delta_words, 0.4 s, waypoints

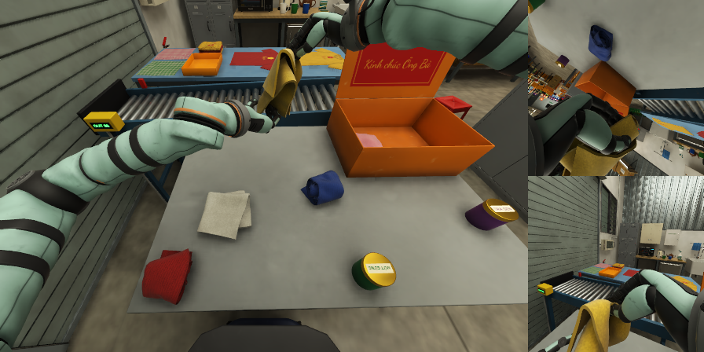R 52 122 424, -73 67 13, -5 -24 97, 0, tips 7 34 103, 18 42 105, 1 48 107. L -5 222 399, 9 2 100, -86 -50 8, 24, tips 13 -21 104, 17 -57 105, 4 -57 105. Base. Head 0 36. Camera 473, 0 77 64, 100 0 0

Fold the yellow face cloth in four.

R right 0 open 1t511537477i497473483m504482490 L right 0 close 11t500495500i500506500m500508500
